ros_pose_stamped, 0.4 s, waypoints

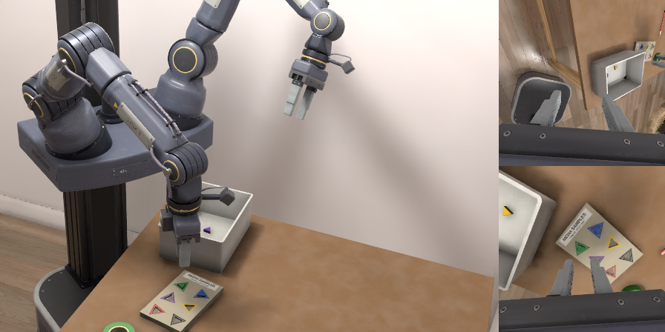R 597 -169 97, 0 0 -100, 92 -38 0, 25. L 422 261 236, 16 -48 -86, 27 -82 51, 60. Camera 1614 -836 1077, -66 54 -53, 60 80 6
right_pose: {position: {x: 0.5972, y: -0.1686, z: 0.0969}, orientation: {x: 0.831, y: 0.556, z: 0.000, w: 0.001}}
right_gripper: {position: 0.0246}
left_pose: {position: {x: 0.4223, y: 0.2609, z: 0.2361}, orientation: {x: 0.953, y: 0.151, z: 0.040, w: 0.259}}
left_gripper: {position: 0.0598}

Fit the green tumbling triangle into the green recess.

right_pose: {position: {x: 0.5972, y: -0.1677, z: 0.1342}, orientation: {x: 0.831, y: 0.556, z: 0.001, w: 0.001}}
right_gripper: {position: 0.0596}
left_pose: {position: {x: 0.4230, y: 0.2612, z: 0.2359}, orientation: {x: 0.953, y: 0.151, z: 0.040, w: 0.259}}
